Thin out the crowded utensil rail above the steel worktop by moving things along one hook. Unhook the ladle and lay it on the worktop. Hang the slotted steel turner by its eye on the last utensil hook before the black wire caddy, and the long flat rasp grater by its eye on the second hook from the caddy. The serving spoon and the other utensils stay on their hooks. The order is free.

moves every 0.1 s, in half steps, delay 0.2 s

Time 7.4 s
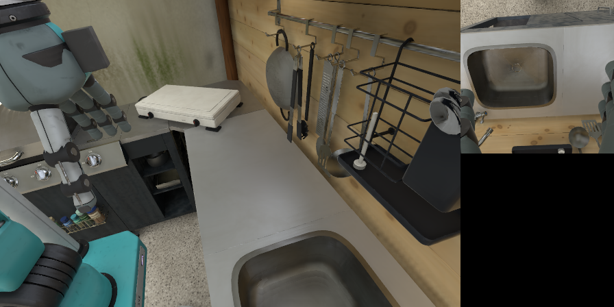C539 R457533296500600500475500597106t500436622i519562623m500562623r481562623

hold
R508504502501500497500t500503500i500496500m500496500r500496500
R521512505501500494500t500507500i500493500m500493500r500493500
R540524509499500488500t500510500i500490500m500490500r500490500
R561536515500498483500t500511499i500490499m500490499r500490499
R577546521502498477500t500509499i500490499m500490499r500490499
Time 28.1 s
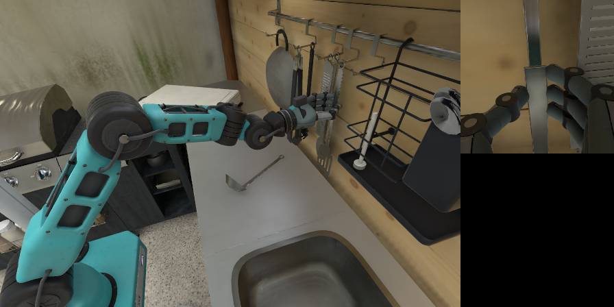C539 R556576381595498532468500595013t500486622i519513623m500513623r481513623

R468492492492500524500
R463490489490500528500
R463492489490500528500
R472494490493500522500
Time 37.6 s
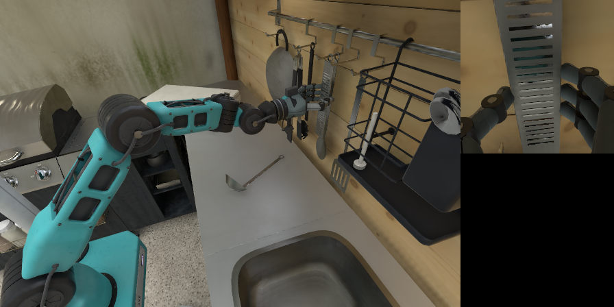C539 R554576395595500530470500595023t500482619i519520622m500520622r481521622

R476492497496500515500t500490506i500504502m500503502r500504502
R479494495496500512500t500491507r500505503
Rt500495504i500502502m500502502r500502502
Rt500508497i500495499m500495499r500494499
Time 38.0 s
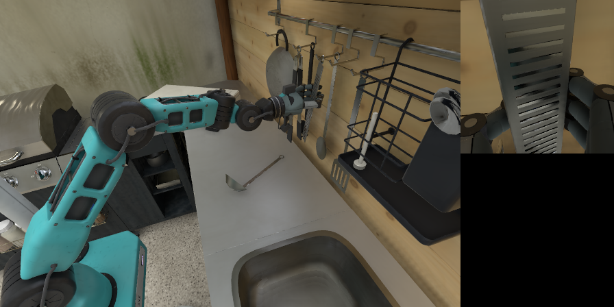C539 R550575395595507530470500595009t500490618i519514621m500514622r481515621

Rt500499501i500500501m500499500r500499500
R500500500t500492502i500504501m500503501r500503501
Rt500486503i500509501m500508501r500508501
Rt500485501i500510500m500511500r500510500
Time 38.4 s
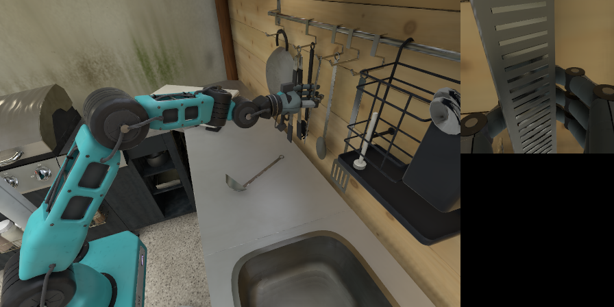C539 R550575395595508530470500595008t500490619i519513622m500514622r481514622

Rt500486500i500511500m500512500r500511500
Rt500487500i500512500m500512500r500512500
Rt500487500i500512500m500512500r500512500
hold
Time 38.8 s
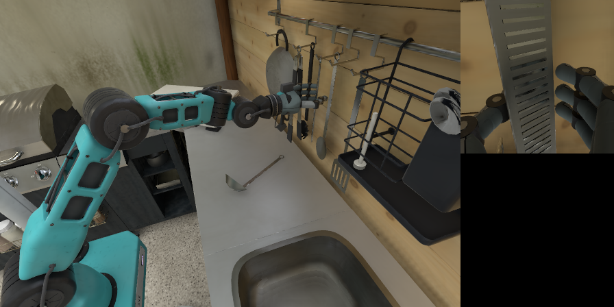C539 R550575395595508530470500595033t500476622i519524623m500524623r481524623

hold
hold
hold
R497500499
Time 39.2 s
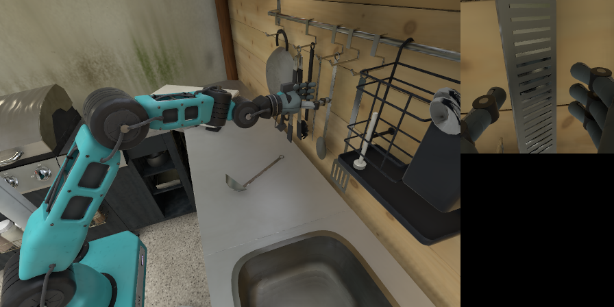C539 R550575395595508530470500595056t500464622i519535623m500535623r481535623

R486500497
R474500494
R462502490
R455502487501500497500
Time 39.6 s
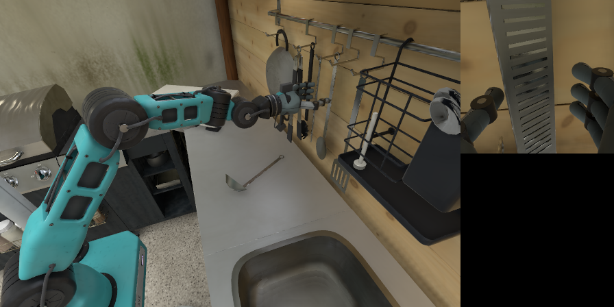C539 R549575395595508530470500595058t500463622i519536623m500536623r481535623

R451504485503500493500
R453506484503500491500
R461506485503500491500
R472506490502500492500
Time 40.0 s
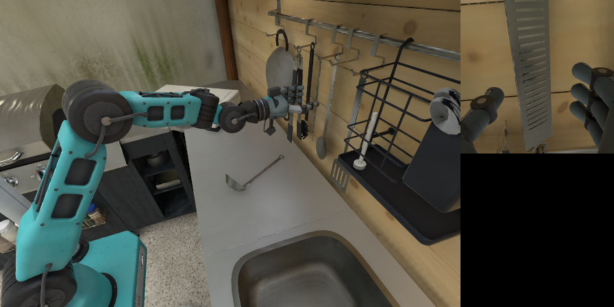C539 R539576392595505530470500595058t500463622i519536623m500536623r481535623

R487502495
R496500498
hold
hold
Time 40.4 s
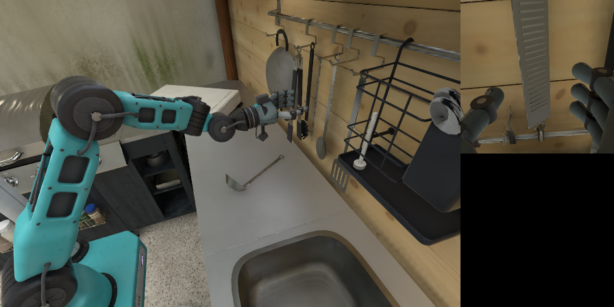C539 R534576390595500530470500595058t500463622i519536623m500536623r481535623

R503492498500496500500t500503500i500498500m500497500r500498500
R507482496500490500500t500504500m500498500
R512464492500482500500t500501500i500499500r500499500
R515450490500472500500t500504500i500496500m500496500r500496500
